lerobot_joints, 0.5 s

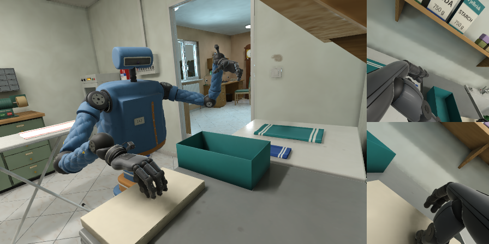R joints 34 44 -5 99 40 -51 8, 667 -408 908, 49 4 -87, 87 7 49, 49, tips 17 16 124, 27 80 125, 6 81 125, -16 81 121. L joints 72 33 -8 104 70 -90 80, 589 203 1199, 13 -90 -41, -97 -20 14, 96, tips 17 13 122, 29 -106 124, 6 -107 125, -18 -107 121. Torso joints 268. Camera 1047 -694 1214, -63 73 -25, 77 63 -9
{"right_j1.pos": 34.2, "right_j2.pos": 43.6, "right_j3.pos": -5.5, "right_j4.pos": 98.9, "right_j5.pos": 39.7, "right_j6.pos": -50.9, "right_j7.pos": 8.0, "right_grip.pos": 51, "right_thumb_x.pos": 16.9, "right_thumb_y.pos": 15.6, "right_thumb_z.pos": 123.6, "right_index_x.pos": 26.6, "right_index_y.pos": 80.4, "right_index_z.pos": 124.9, "right_middle_x.pos": 5.6, "right_middle_y.pos": 80.9, "right_middle_z.pos": 124.7, "right_ring_x.pos": -15.6, "right_ring_y.pos": 80.5, "right_ring_z.pos": 121.2, "left_j1.pos": 72.3, "left_j2.pos": 33.3, "left_j3.pos": -8.3, "left_j4.pos": 104.4, "left_j5.pos": 69.8, "left_j6.pos": -90.0, "left_j7.pos": 80.2, "left_grip.pos": 100, "left_thumb_x.pos": 16.8, "left_thumb_y.pos": 12.6, "left_thumb_z.pos": 122.0, "left_index_x.pos": 29.1, "left_index_y.pos": -105.9, "left_index_z.pos": 123.5, "left_middle_x.pos": 5.6, "left_middle_y.pos": -106.9, "left_middle_z.pos": 124.6, "left_ring_x.pos": -18.0, "left_ring_y.pos": -107.0, "left_ring_z.pos": 121.0, "t1.pos": 267.6}

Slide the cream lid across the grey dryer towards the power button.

{"right_j1.pos": 23.9, "right_j2.pos": 49.6, "right_j3.pos": 0.1, "right_j4.pos": 107.1, "right_j5.pos": 48.2, "right_j6.pos": -49.3, "right_j7.pos": 6.2, "right_grip.pos": 65, "right_thumb_x.pos": 15.8, "right_thumb_y.pos": 2.0, "right_thumb_z.pos": 123.6, "right_index_x.pos": 26.4, "right_index_y.pos": 80.6, "right_index_z.pos": 124.9, "right_middle_x.pos": 5.6, "right_middle_y.pos": 80.5, "right_middle_z.pos": 124.7, "right_ring_x.pos": -15.9, "right_ring_y.pos": 80.3, "right_ring_z.pos": 121.2, "left_j1.pos": 72.4, "left_j2.pos": 33.3, "left_j3.pos": -8.4, "left_j4.pos": 104.3, "left_j5.pos": 69.7, "left_j6.pos": -90.0, "left_j7.pos": 80.2, "left_grip.pos": 100, "left_thumb_x.pos": 16.8, "left_thumb_y.pos": 12.6, "left_thumb_z.pos": 122.0, "left_index_x.pos": 29.1, "left_index_y.pos": -105.9, "left_index_z.pos": 123.5, "left_middle_x.pos": 5.6, "left_middle_y.pos": -106.9, "left_middle_z.pos": 124.6, "left_ring_x.pos": -18.0, "left_ring_y.pos": -107.0, "left_ring_z.pos": 121.0, "t1.pos": 267.3}
